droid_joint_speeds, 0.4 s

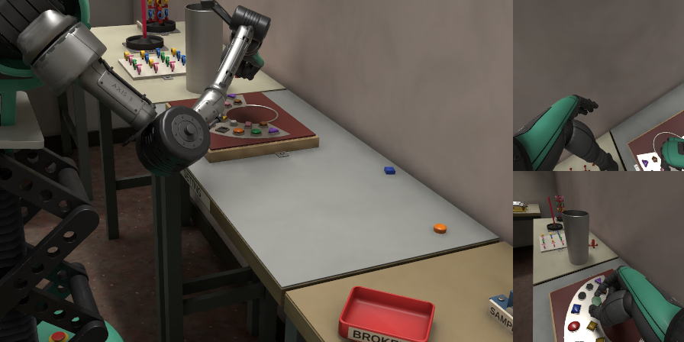R joints 49 20 -40 101 65 -74 17, 474 62 105, -33 39 -86, 73 68 2, 7, tips 15 31 125, 16 62 125, 7 44 69, -10 41 61, -21 40 55. L joints 103 29 -56 86 60 -103 45, 587 119 371, 0 0 -100, -100 0 0, 96, tips 15 12 123, 21 -106 124, 4 -106 125, -12 -107 122, -28 -104 102. Torso joints 218. Base. Camera -35 -1288 563, 37 83 -42, 92 -39 3

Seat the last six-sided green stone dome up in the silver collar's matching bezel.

[0.04, 0.31, -0.07, 0.44, -0.41, -0.17, 0.16, 1.00, 0.000, 0.000, 0.000, 0.000, 0.000, 0.000, 0.000, 0.000, 0.000, 0.000, 0.000, 0.000, 0.000, 0.000, 0.000, 0.00, 0.00, 0.00, 0.00, 0.00, 0.00, 0.00, 0.00, 0.000, 0.000, 0.000, 0.000, 0.000, 0.000, 0.000, 0.000, 0.000, 0.000, 0.000, 0.000, 0.000, 0.000, 0.000, 0.000, 0.000, 0.000, 0.000]
